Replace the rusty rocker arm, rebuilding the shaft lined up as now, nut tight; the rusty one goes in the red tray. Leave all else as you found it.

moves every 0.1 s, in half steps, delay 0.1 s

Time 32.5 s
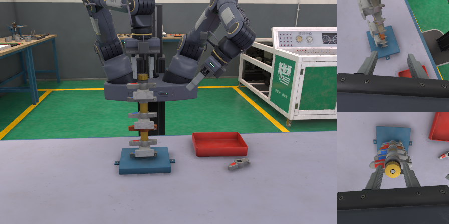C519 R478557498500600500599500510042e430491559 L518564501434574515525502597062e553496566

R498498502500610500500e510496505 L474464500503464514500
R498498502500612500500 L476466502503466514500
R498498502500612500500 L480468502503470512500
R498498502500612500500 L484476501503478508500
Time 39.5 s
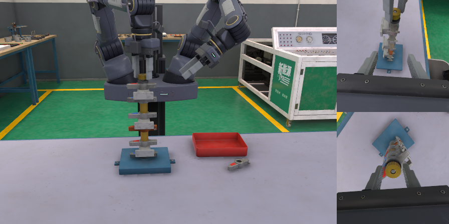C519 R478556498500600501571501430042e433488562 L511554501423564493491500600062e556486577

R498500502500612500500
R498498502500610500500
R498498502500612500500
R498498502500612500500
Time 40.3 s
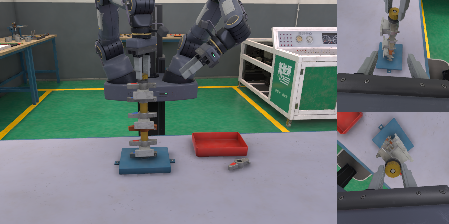C519 R478556498501600501444501417031e440486565 L511554501423564493491500600062e556486577

hold
hold
hold
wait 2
R498500502500478500500
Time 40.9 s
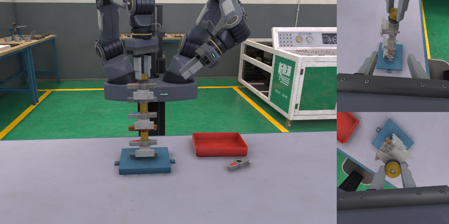C519 R478556498500600500436500424031e440485566 L511554500423564493491500600062e556486577

R498500502500452500500
R498500502500422500500
R498500502500402500500
R498500502500390500500
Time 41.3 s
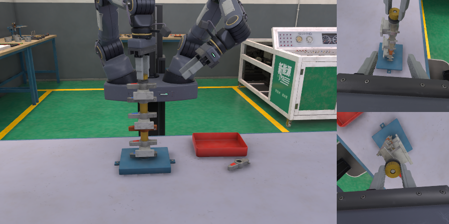C519 R478556498500600500470500405031e439486565 L511554501423564493491500600062e556486577

R498500502500388500500
R498500502500390500500
R498500502500388498500e477514484
R498500502500388500500
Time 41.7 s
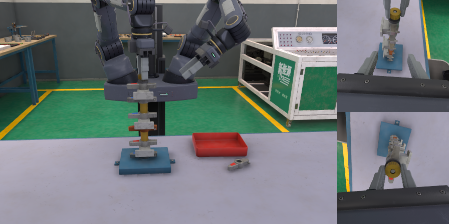C519 R478556498500600500554500416031e434488562 L511554501423564493491500600062e556486577

R498500502500386500500
R498500502500388500500
R498500502500388500500
R498500502500390500500
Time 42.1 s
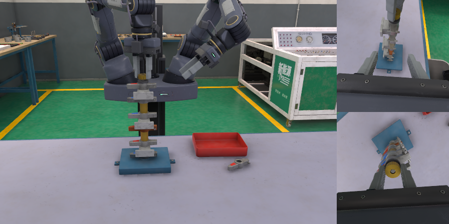C519 R478556498500600500596500471031e432489561 L511554501423564493491500600062e556486577

R498500502500390500500
R498500502500390500500e481516484
R498500502500390500500
R498500502500388500500
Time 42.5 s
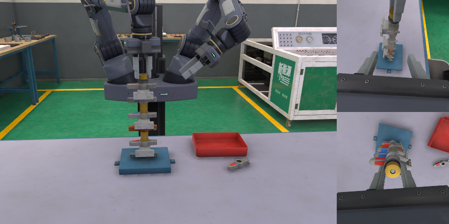C519 R478556498500600500588500547031e428491558 L511554500423564493491500600062e556486577

R498500502500388500500
R498498502500386500500
R498498502500386500500
R498498502500390500500
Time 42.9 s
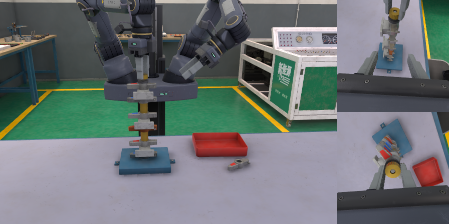C519 R478556498500600500529500596031e426494556 L511554500423564493491500600062e556486577

R498498502500388500500
R498498502500390500500e489522487
R498498502500388500500
R498498502500386500500
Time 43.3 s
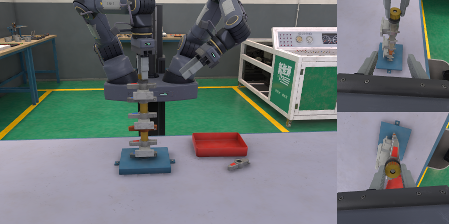C519 R478556498500600500452500588031e424497554 L511554501423564493491500600062e556486577

R498498502500390500500
R498498502500390500500
R498498502500394500500
R498498502500408500500
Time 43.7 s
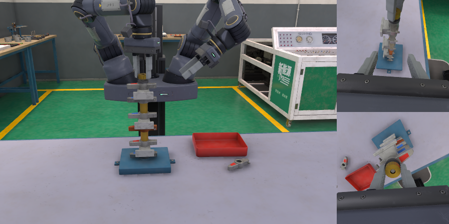C519 R478556498500600500402500519031e422500552 L511554500423564493491500600062e556486577

R498500502500438500511e493514493
R498500502500486500500
R498500502500532500500
R498500502500574500500
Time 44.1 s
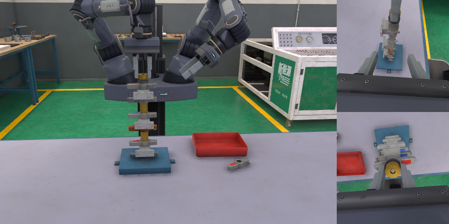C519 R478556498500600500400500498031e421501551 L511554500423564493491500600062e556486577

R498498504500598500500
R500498504500608500500
R500498504500610500500e508492505
R498498502500612500500
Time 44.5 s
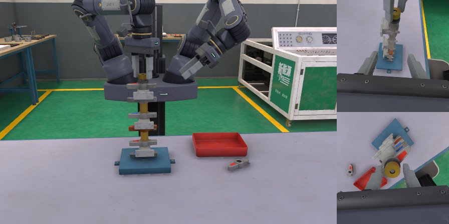C519 R478556498500600500421500561042e422499553 L511554501423564494491500600062e556486577

R498498500500614500500
R500498502500612500500
R498498502500610500500
R498498502500612500500
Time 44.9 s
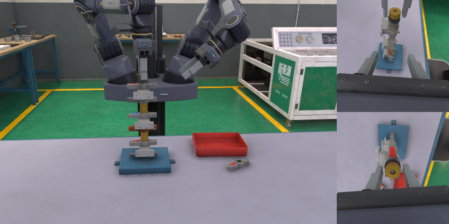C519 R478556498500600500488500599042e424496555 L511554500423564493491500600062e556486577

R498498502500612500500e508492505
R500498502500612500500
R498498502500610500500
R498500502500610500500
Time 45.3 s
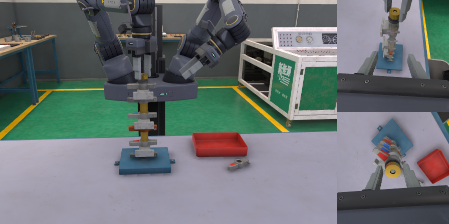C519 R478556498500600501562500578042e426493557 L511554500423564493491500600062e556486577

R500498504500612500500
R500498502500610500500
R500498502500612500500
R498500502500612500500
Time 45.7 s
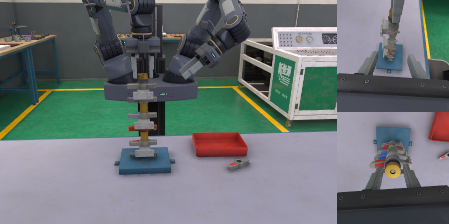C519 R478556498500600500599500511042e429491559 L511554501423564493491500600062e556486577

R498498502500612500500e510496505
R498498502500610500500
R498498502500612500500
R498498502500610500500
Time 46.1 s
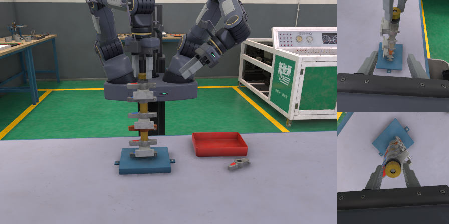C519 R478556498500600501578501437042e432489561 L511554500423564494491500600062e556486577

R498498502500612500500
R498498502500614500500
R500498502500612500500
R498500502500612500500
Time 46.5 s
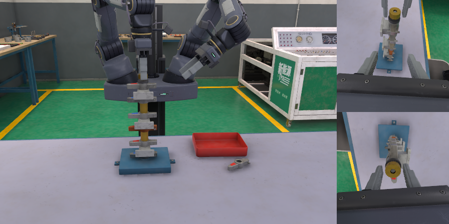C519 R478556498500600501510501401042e436487563 L511554500423564493491500600062e556486577

R498500502500608500460
R498498502500590500460
R498498502500566502460e508502501
R498498502500536502463
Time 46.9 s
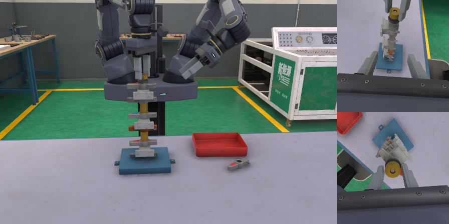C519 R478556498500600501444501417031e440485565 L511554501423564493491500600062e556486577

R498500502500514500500
hold
hold
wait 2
R498500502498478500500
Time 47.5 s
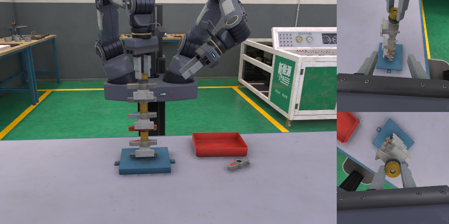C519 R478556498500600501436501423031e440485565 L511554501423564493491500600062e556486577

R498498502498452500500
R498498502500424500500
R498498502500402500500
R498498502500390500500
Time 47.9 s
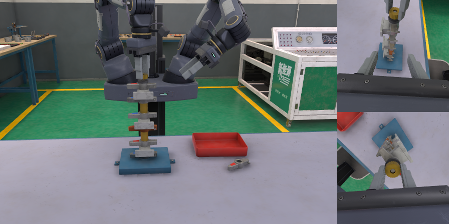C519 R478556498500600501461501408031e439486565 L511554500423564493491500600062e556486577

R498498502500388500500
R498498502500388498500
R498498504500388498500
R498498504500388500500
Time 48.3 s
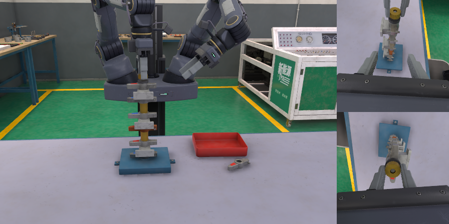C519 R478556498500600501546501411031e434488562 L511554500423564493491500600062e556486577

R498498504500388500500e481514486
R498498504500388498500
R498498504500388500500
R498496504500386500500
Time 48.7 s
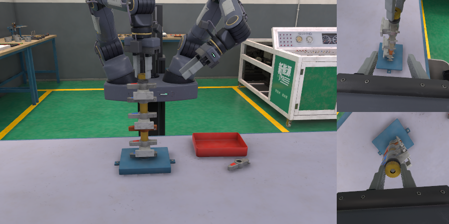C519 R478556498500600500592500461031e431489560 L511554500423564493491500600062e556486577

R498496504500390498500
R498496504500386500500
R498496504500386500500
R496496504500388500500e483518485
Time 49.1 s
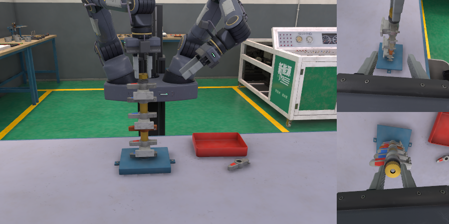C519 R478556498500600500588500548031e428492558 L511554500423564493491500600062e556486577

R496496504500390500500
R496496504500390500500
R496496504500390500500
R496496504500390500500
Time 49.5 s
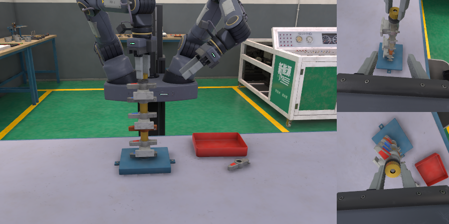C519 R478556498500600500537500593031e426494556 L511554500423564493491500600062e556486577

R496496504500388500500
R496496502500388500500
R496496502500388500500e491522485
R496494502500388500500
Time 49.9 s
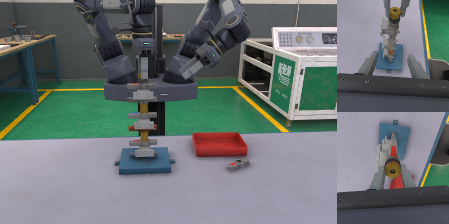C519 R478556498500600500452500588031e423497554 L511554501423564493491500600062e556486577

R496494502500388500500
R496494502500390500500
R496494502500392500500
R498498502500408500500
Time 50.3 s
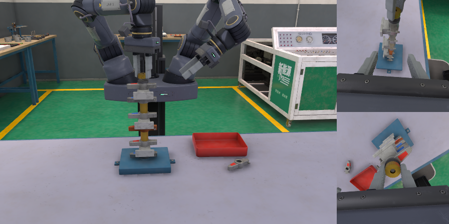C519 R478555498500600500407500538031e422499553 L511554501423564493491500600062e556486577

R498500502500434500500
R498498502500464500500
R498498502
hold
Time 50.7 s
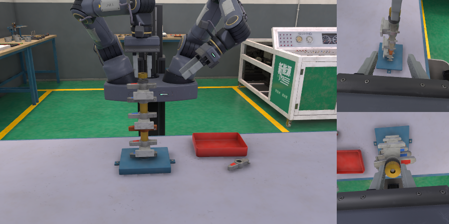C519 R478555498500600501401500488031e421501552 L511554500423564493491500600062e556486577

hold
R498486502
R498474502
R492462501500502500500
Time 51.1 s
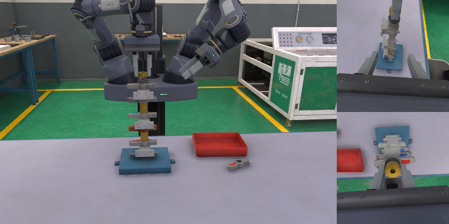C519 R478554498500600501401500488031e421501552 L511554500423564493491500600062e556486577

R482460500500508500500e496496502
R465472495500516500500
R447488492500526500500
R435498489500532500500
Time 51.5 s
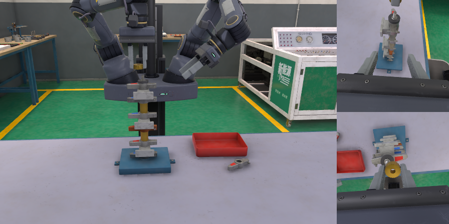C519 R473547497500600501400500496031e420499553 L511554500423564493491500600062e556486577

R427500490500536500500
R431506490500536500500
R435514489500538500500
R445526491500538500500
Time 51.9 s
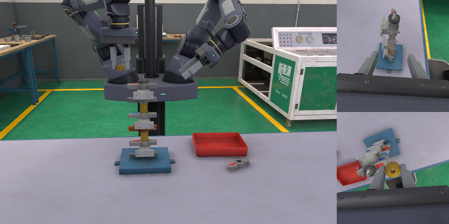C519 R457549494500600501403500525031e410497556 L511554501423564493491500600062e556486577

R451538492500538500500
R461550491498538500500
R469558493498538500500
R477566494500538500500
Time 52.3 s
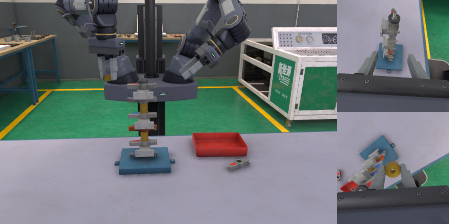C519 R450558492500600500412500547031e406498557 L511554500423564493491500600062e556486577

R480570496500538500500
R481574494500538500500e487528487
R481574494500538500500e487532485
R479574494500538500500
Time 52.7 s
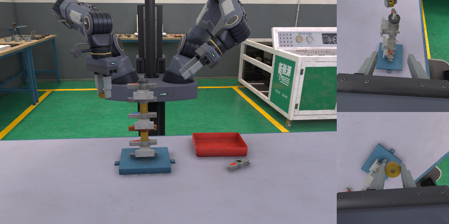C519 R445575490500600501430500572031e402504554 L511554500423564493491500600062e556486577

R480572496500536500500
R482570496500536500500
R481574494500538500500
R481572494498538500500
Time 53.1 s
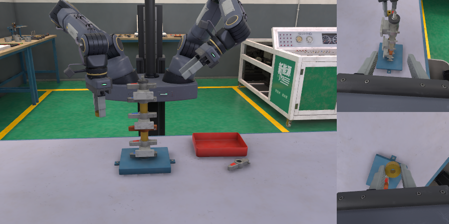C519 R441588489500600501449499586031e401507553 L511554500423564493491500600062e556486577

R479574494500538500500
R479570494500538500500
R479572494500538500500
R482572496498538500500
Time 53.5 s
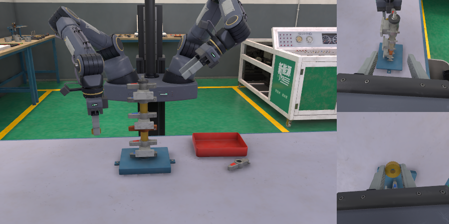C519 R437603487500600501474499597031e400513549 L511554500423564493491500600062e556486577

R482572496498538500500
R481572494500538502500e501548484
R481572494500536500500e502552482
R484572495500536500500e507548483
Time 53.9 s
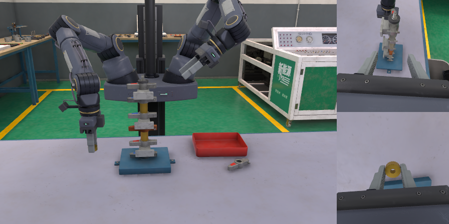C519 R434619485500600501501499600031e401521546 L511554501423564493491500600062e556486577

R486568497500536500500e509544485
R494558499500530500500e511540487
R498548500498524500500e509534489
R500532502498518500500
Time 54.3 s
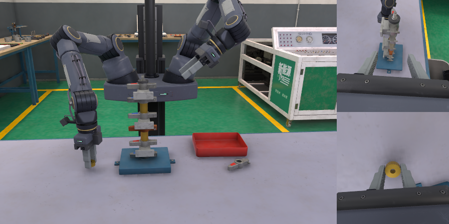C519 R431633485500600501524499597031e402530544 L511554500423564493491500600062e556486577

R500518502500512500500
R500508502500506500500
R500502502
hold
